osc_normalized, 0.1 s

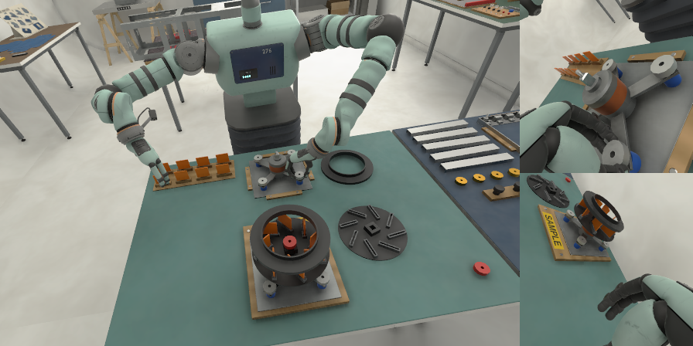R 529 -333 172, 0 0 -100, 87 49 0, 42, tips 13 12 104, 20 66 105, 6 67 105. L 475 62 43, 1 0 -100, 34 94 1, 21, tips 13 -23 104, 20 -57 105, 4 -56 105. Base. Camera 1098 -89 644, -74 3 -67, 13 99 -10

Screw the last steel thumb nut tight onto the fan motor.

[0.000, 0.000, 0.000, 0.000, 0.000, 0.000, -0.03, 0.000, 0.000, 0.000, 0.000, 0.000, 0.000, 0.000, 0.000, 0.000, 0.002, 0.000, 0.004, -0.002, -0.001, -0.310, 0.85, 0.000, 0.007, 0.006, 0.000, 0.000, 0.000, 0.000, 0.000, 0.000, 0.000, 0.000, 0.000]
